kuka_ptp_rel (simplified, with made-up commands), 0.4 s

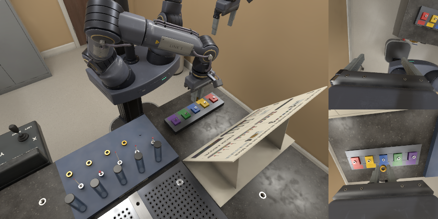R joints -8 45 33 92 -42 69 66, 447 -4 97, 0 -1 -100, -12 -99 1, 19. L joints -13 -10 -11 109 -22 82 5, 311 301 239, 0 0 -100, 0 -100 0, 110. Torso joints 496. Base. Camera 762 -464 664, -48 43 -77, 67 74 0

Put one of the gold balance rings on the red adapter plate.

R: PTP_REL {A1 -10.28, A2 10.50, A3 -1.17, A4 -15.09, A5 -0.40, A6 5.15, A7 2.85}
R: GRIP(0.0)
L: PTP_REL {A1 0.03, A2 0.01, A3 -0.04, A4 0.22, A5 -0.03, A6 -0.24, A7 0.03}
SET_torso({t1 1.3})
